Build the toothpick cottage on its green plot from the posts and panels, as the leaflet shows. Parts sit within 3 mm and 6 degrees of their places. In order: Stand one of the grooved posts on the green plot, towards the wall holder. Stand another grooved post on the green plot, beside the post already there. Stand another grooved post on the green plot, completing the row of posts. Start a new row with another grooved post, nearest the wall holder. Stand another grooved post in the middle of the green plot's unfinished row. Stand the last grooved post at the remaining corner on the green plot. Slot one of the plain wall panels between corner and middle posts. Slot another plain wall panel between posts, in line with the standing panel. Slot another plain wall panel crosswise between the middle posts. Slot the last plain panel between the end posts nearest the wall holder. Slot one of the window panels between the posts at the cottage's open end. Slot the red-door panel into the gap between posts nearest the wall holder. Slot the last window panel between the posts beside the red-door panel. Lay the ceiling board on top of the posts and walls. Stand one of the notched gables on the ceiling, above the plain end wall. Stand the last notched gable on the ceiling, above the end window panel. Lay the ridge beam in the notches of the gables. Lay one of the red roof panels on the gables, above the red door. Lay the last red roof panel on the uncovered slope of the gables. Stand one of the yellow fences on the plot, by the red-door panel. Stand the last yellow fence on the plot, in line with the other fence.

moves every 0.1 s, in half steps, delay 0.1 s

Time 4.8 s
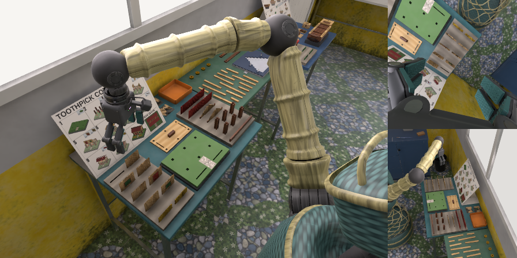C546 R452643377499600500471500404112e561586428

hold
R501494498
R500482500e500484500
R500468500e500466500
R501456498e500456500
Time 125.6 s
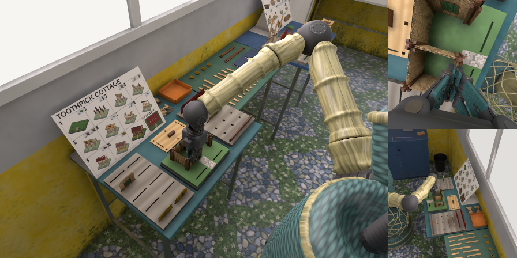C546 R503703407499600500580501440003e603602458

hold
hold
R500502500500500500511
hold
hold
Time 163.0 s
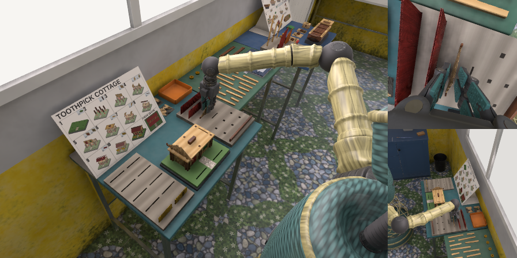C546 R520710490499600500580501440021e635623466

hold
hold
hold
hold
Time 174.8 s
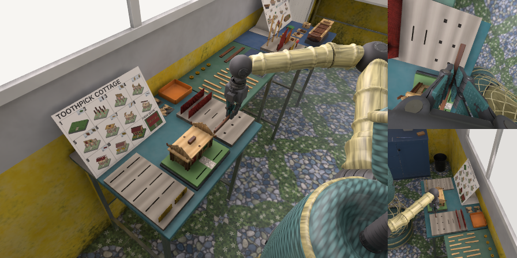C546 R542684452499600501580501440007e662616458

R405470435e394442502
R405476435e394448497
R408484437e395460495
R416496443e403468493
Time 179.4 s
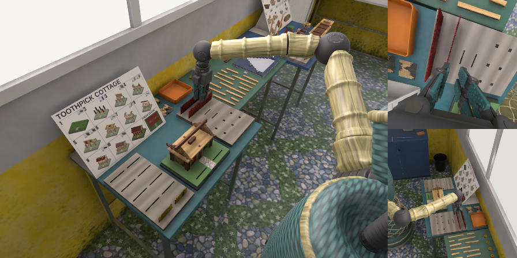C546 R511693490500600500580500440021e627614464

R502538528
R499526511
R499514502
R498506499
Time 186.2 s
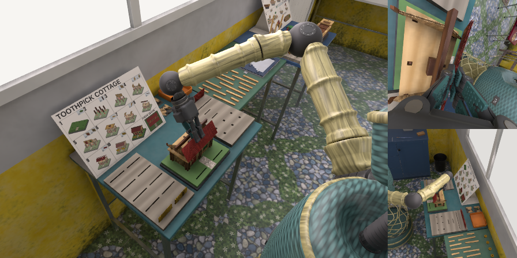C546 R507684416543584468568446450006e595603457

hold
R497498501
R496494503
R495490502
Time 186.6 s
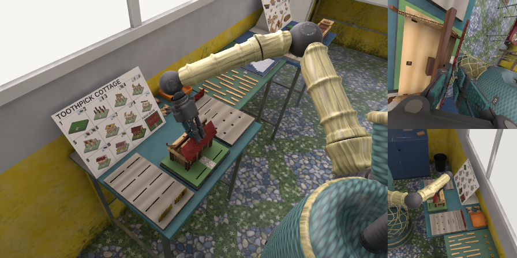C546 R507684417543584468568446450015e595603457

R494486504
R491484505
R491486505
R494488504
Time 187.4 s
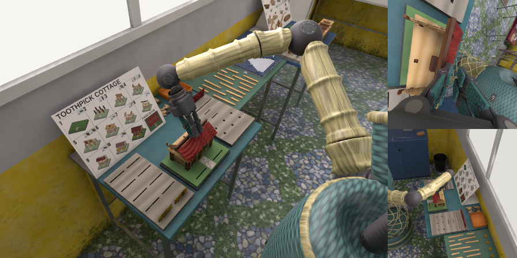C546 R504679419543584468568446450015e594600455

R493488505
R494488504
hold
hold
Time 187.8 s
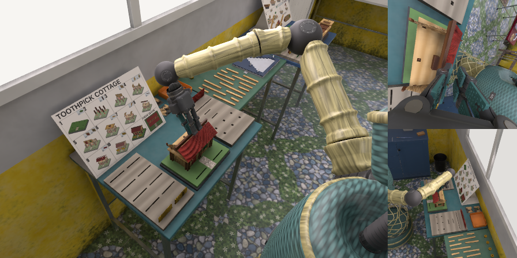C546 R503677420543584468568446450015e593599455

hold
hold
R499492515502500501506
R499486538503500504500
R499490566505500509500e524508510
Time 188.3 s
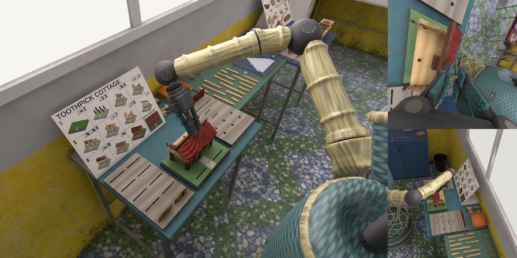C546 R503676421543585469568447449018e594599455

R498502590508500511500e531514515
R498512604511500514500e533514514
R498516604514500518500e536514513
R498520604515500519500e536516513
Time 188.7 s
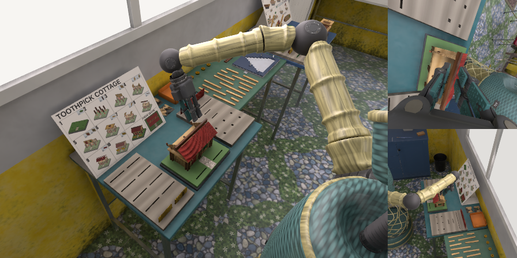C546 R502676439536589473572455447021e600601457

R498522604517498520500e536518513
R498524604516498521500
R499526602516500521500
R499528602516500521500
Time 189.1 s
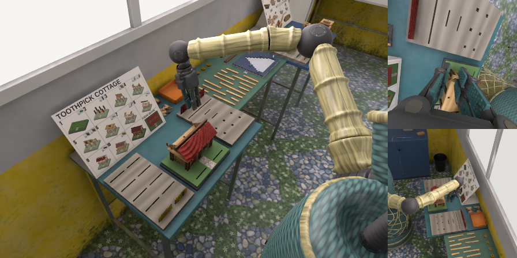C546 R502681463522596483577472443021e607606460

R497532601516500521500
R496534603515500519500e522530513
R498538599514500516500e518534513
R498542590511500514500e512532512
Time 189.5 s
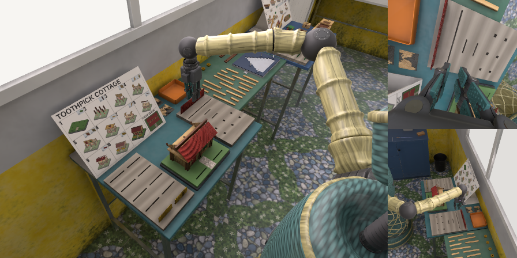C546 R502687485508599494580490441021e613611463

R498542577510500512500e506528510
R496538554507500508500
R497532530505500504500
R499522511
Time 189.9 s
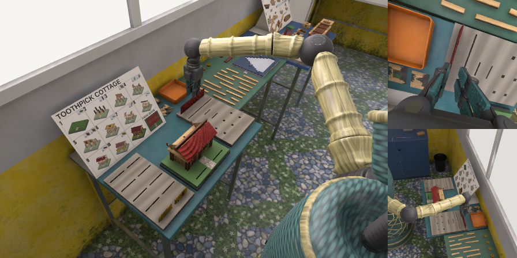C546 R502697502500600499580499440021e613617465

R499512502
R498506499
hold
hold
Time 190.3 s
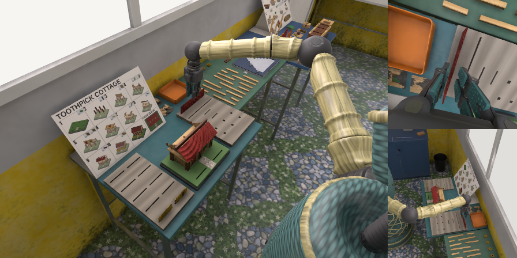C546 R501700504499600500580501440021e613619465

R501500498
hold
hold
R500508500
R500520500
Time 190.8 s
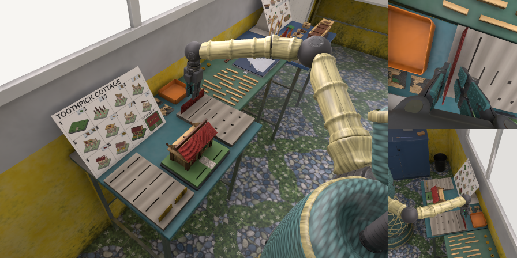C546 R501701504499600501580501440021e613619465

R501530498
R499532497
R498524499e500518504
R498512499e501512503
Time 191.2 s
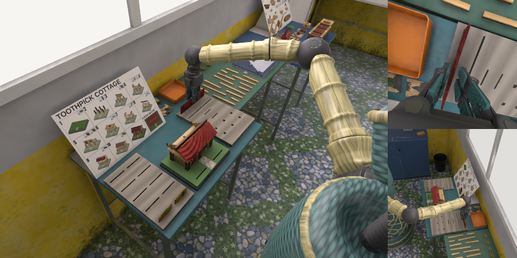C546 R502707504499600501580501440021e612621466

R501506498
hold
hold
R500500500500500500479
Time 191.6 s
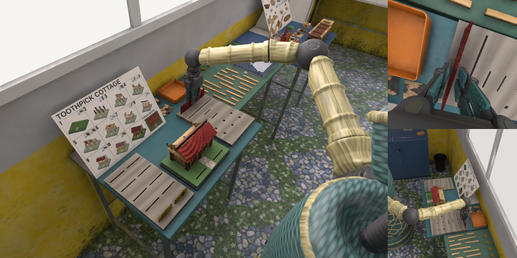C546 R501708504499600501580501440021e612622466

hold
hold
R499498497
hold
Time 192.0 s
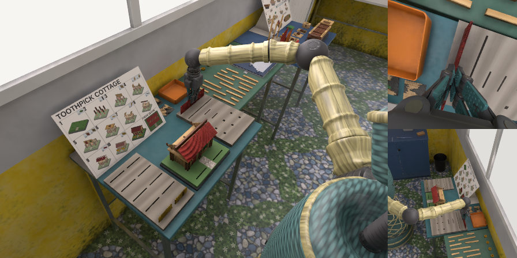C546 R501709504499600501580501440003e612622466

hold
hold
R500486500
R499470497
R498456486502500501500
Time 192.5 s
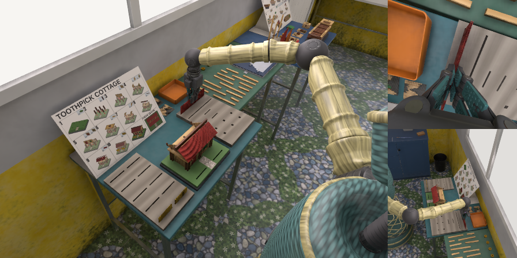C546 R501708504499600501580501440003e613622466

R499450470503500504500
R498444445504500506500e532472493
R496442422506500510500e539472493
R495446411510500512500e545470491
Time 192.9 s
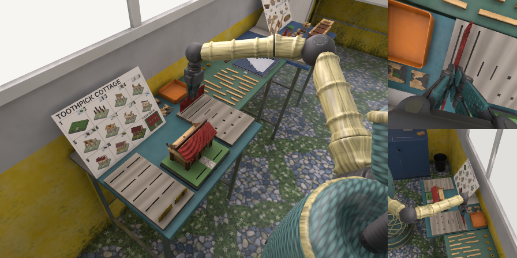C546 R501697497496600503580505441003e617616465

R493450405511500514500e543472490
R493456405510500516500
R493460405511500519500
R494462403513498520500
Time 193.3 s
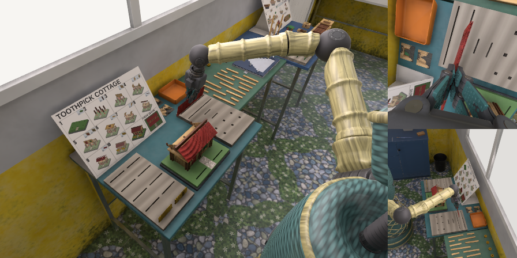C546 R500686477486598512579518441003e626609462

R495462402513498520500e527482491
R493466401513500520500e520482492
R492470403513500520500e510476489
R493474401514500518500e502472487
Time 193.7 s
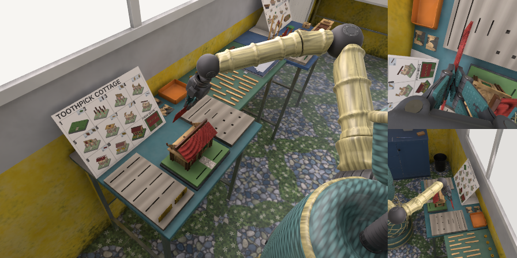C546 R498678456471593522575536445003e632604460

R494476399512500517500e491472487
R494484403511500514500e481472489
R495494415507500512500e476476490
R495508437505500509500e476486495
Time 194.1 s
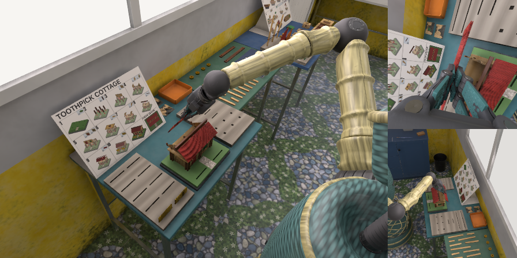C546 R497673434459586531569551449003e630597457

R497522461e478498500
R497532483
R500536496
R500526500
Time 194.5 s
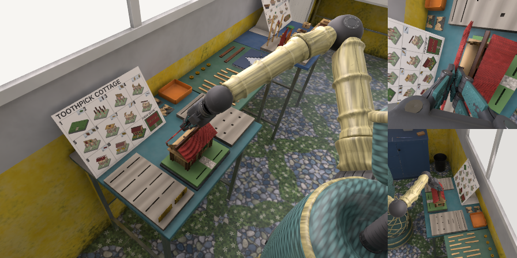C546 R496677424456584533567555450003e625596456

R500514500
R500506500
R500504500
hold
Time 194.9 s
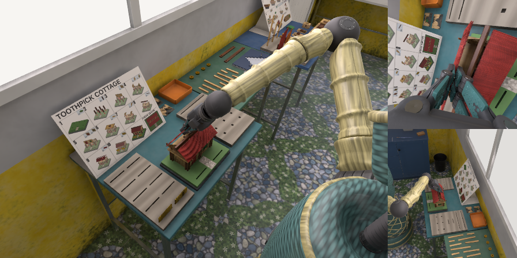C546 R496682424456584532567555450003e624597457

hold
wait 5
R497502501502498501500
R496506503
R496508503
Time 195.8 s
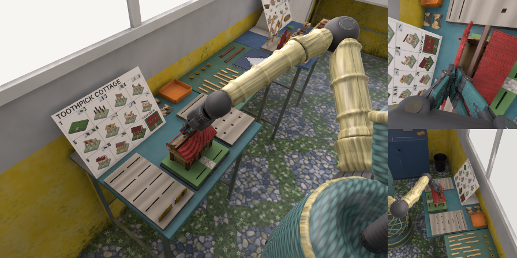C546 R496682424456583533567555451003e624597457

R496508503
R496508503
R496506503
hold
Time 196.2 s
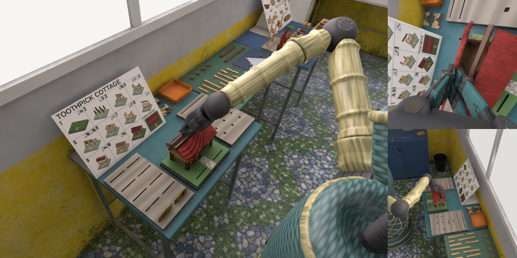C546 R496684425455583533567555451003e623598458

hold
hold
R499500497502500501510
R499500497500500500509
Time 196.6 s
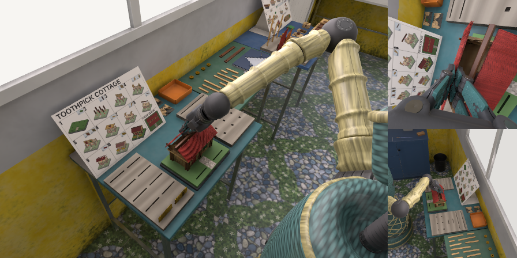C546 R495684425455583533567555451003e623598458

R500498500500500500500
hold
R501500498
R504496497
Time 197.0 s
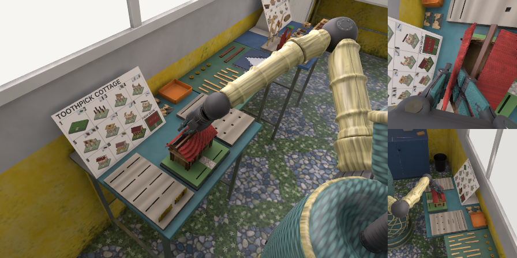C546 R495684425455583533567556451014e623598458

R504492495e508504502
R507486495
R508486493
R508486493
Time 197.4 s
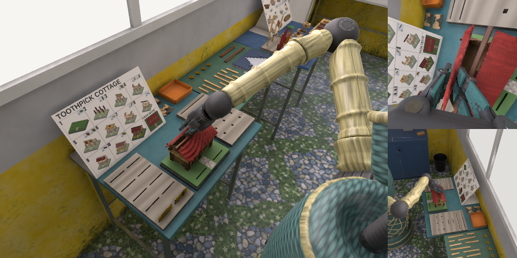C546 R497682425455583533567556451015e624598458

R505488494
R504488495
R504490495
R504490495
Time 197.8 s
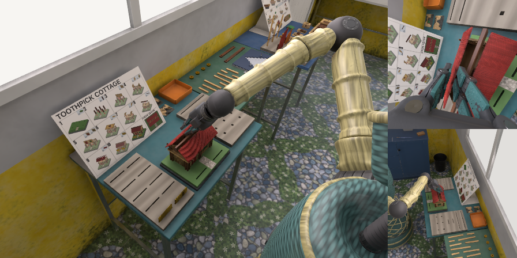C546 R498679423455583533567556451015e626597457

R505488494
R507486495
R507488495
R502494496
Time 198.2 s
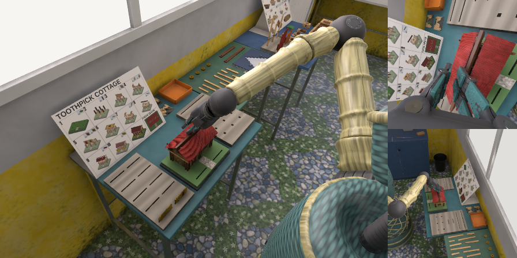C546 R499677422455583533567556451015e628596456

hold
hold
hold
R499488484497500496506
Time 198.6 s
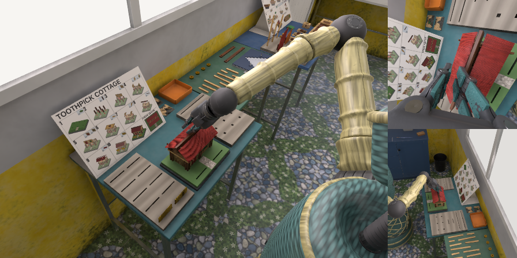C546 R500676422455583533567556451015e628595456

R496482462495500493500
R491490433489500486500e451472487
R489504410484500479500e425472485
R488520403480500472500e409474482
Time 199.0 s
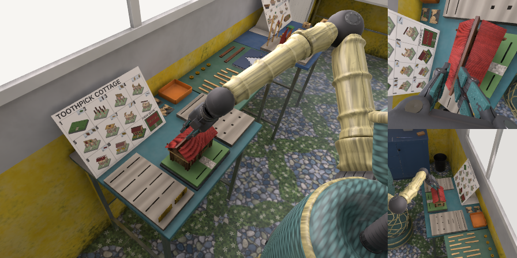C546 R498674411462588528571547448021e622591454

R489530401477500469500e401482480
R490538402476500468500e400496482
R489546403477500469500e398508486
R491556409480500472500e398518486
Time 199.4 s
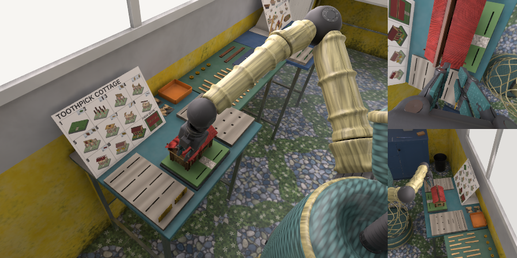C546 R496681390483598513579521442021e601587450

R490564415482500478500e405528489
R493574432486500484500e417536493
R496578454491500491500e431538495
R497566474495500496500e455532500
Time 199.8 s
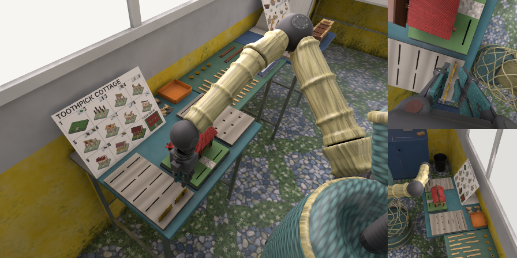C546 R494696373498600501580502441021e580592447

R500548491
R501530498
R500516500
R500508500
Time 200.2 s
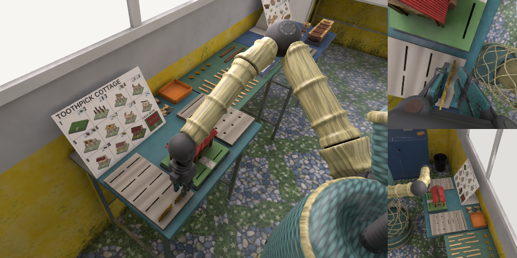C546 R494706371500600500580501441021e573597446

hold
hold
R501500498
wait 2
R500510500
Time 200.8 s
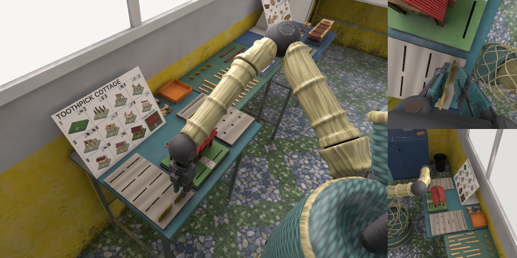C546 R494706371499600500580501441021e572597446

R500520500
R498528499e488518505
R500530500
R500526500
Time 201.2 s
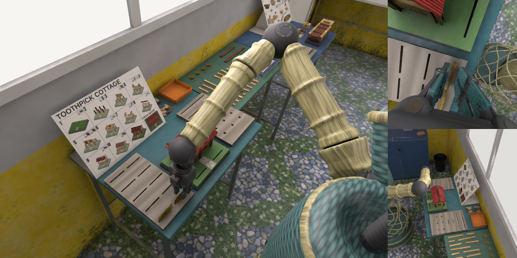C546 R494710371499600500580501441021e571600447

R500516500
hold
hold
R501498498500498500479
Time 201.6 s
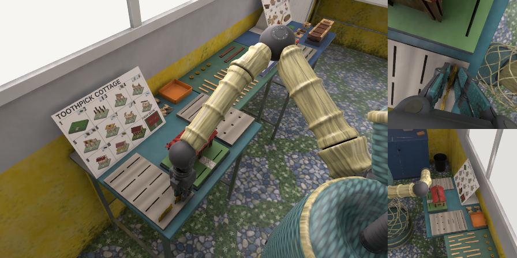C546 R494714371499600500580501441021e569601447

hold
R498500499500500500500
hold
hold
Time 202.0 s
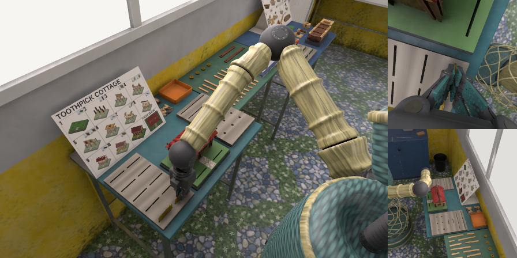C546 R494714371499600500581501441003e569601447

hold
R500484500
R504468502
R515452519e544482510
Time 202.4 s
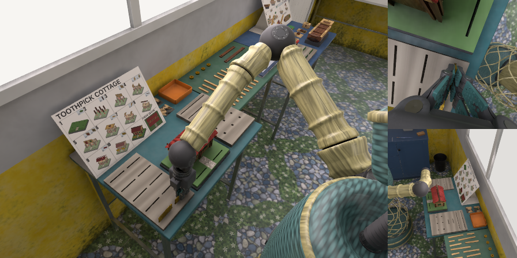C546 R494713371499600500581500441003e570600447

R530446539e570484521
R547454563e596490531
R560470578e609500536
R562488582e609512536
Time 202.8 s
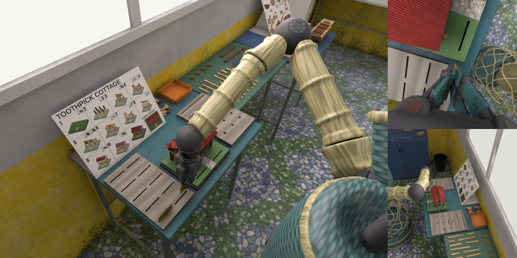C546 R500702380499600500581501441003e585597451

R559506576e594520531
R541520553e561522521
R523526529e528518511
R508522511e506510505
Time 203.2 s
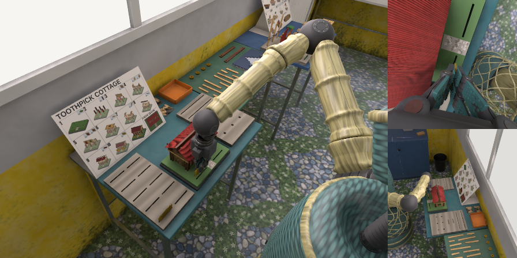C546 R512703395499600500581501441003e605601458

R501514503e496506503
R500508500
hold
hold
